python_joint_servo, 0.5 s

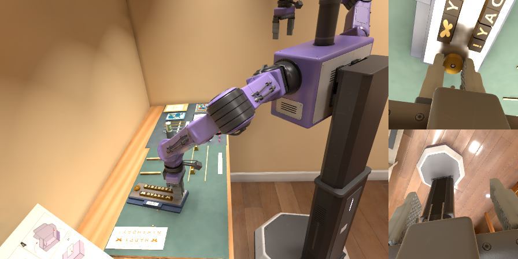R joints 152 50 66 110 -1 -127 101, 377 -196 498, 0 0 -100, 0 -100 0, 94. L joints 68 120 71 112 70 59 -159, 209 574 55, 1 0 -100, 70 -71 1, 26. Torso joints 828. Base. Camera -430 838 729, 75 -43 -50, -55 -83 -11
right.servo_j([2.652, 0.880, 1.144, 1.926, -0.023, -2.217, 1.764])
right.gripper.move(0.094)
left.servo_j([1.191, 2.087, 1.234, 1.959, 1.220, 1.026, -2.774])
left.gripper.move(0.026)
torso.move(0.828)
base.move(0.000, 0.000, 0.000)

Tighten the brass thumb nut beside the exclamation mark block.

left.servo_j([1.194, 2.087, 1.233, 1.960, 1.216, 1.029, -2.747])
left.gripper.move(0.041)
